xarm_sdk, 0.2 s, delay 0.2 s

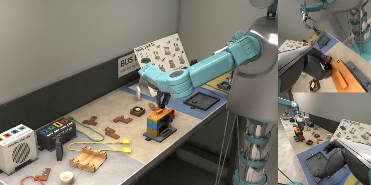R 333 -173 192, -29 50 -82, 87 50 0, 72, tips 15 3 124, 24 90 126, 7 90 125. L 396 275 135, -1 1 -100, -2 100 1, 28, tips 17 -25 124, 24 -68 125, 7 -68 124. Base. Camera -530 1637 1002, 55 -71 -44, -78 -62 1
right.set_servo_cartesian([332.9, -173.4, 192.2, 179.9, -35.1, 120.0])
right.set_gripper_position(641)
right.move_thumb(14.6, 2.8, 124.3)
right.move_index(24.0, 90.4, 125.7)
right.move_middle(6.7, 90.0, 125.3)
left.set_servo_cartesian([395.7, 275.4, 134.7, 179.5, -0.3, -178.8])
left.set_gripper_position(246)
left.move_thumb(16.8, -25.2, 124.2)
left.move_index(24.3, -67.8, 124.7)
left.move_middle(6.5, -68.3, 124.5)
base.move(0.0, 0.0, 0.0)

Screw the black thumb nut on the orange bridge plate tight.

right.set_servo_cartesian([333.0, -173.5, 192.1, 179.9, -35.1, 119.9])
right.set_gripper_position(643)
right.move_thumb(14.7, 2.9, 124.4)
right.move_index(24.0, 91.1, 125.7)
right.move_middle(6.7, 89.9, 125.3)
left.set_servo_cartesian([394.8, 275.3, 135.7, 179.6, -0.1, -138.6])
left.set_gripper_position(278)
left.move_thumb(15.7, -23.1, 124.2)
left.move_index(24.3, -69.7, 124.7)
left.move_middle(6.5, -70.5, 125.5)
